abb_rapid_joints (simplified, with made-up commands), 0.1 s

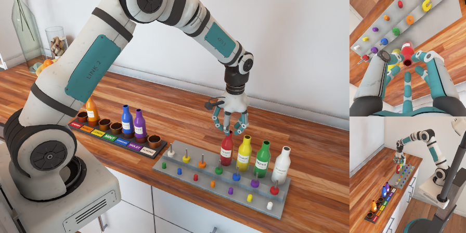R joints 7 39 91 0 50 -25, 644 -66 179, 0 0 -100, 95 32 0, 38, tips 0 -27 147, 26 -9 146, 16 22 146, -16 22 146, -26 -8 147. Torso joints 861. Base. Camera -40 -514 774, 56 60 -57, 73 -69 -1
MoveAbsJ [6.6,38.9,91.3,0.1,49.7,-25.3], v10, fine, tool0;
g_MoveTo 38.2;
Set_thumb [0.0,-27.5,146.6];
Set_index [26.2,-8.8,146.4];
Set_middle [15.6,21.5,146.1];
Set_ring [-16.1,22.1,146.4];
Set_little [-26.0,-8.4,146.6];
Set_torso [860.6];
Set_base [0.0,0.0,0.0];

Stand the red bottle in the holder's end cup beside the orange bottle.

MoveAbsJ [6.6,40.6,91.4,0.2,48.1,-25.3], v100, fine, tool0;
g_MoveTo 33.0;
Set_thumb [0.0,-23.0,146.6];
Set_index [22.7,-7.4,146.4];
Set_middle [13.6,19.0,146.1];
Set_ring [-14.1,18.6,146.4];
Set_little [-21.5,-6.9,146.6];
Set_base [0.0,-0.1,0.0];
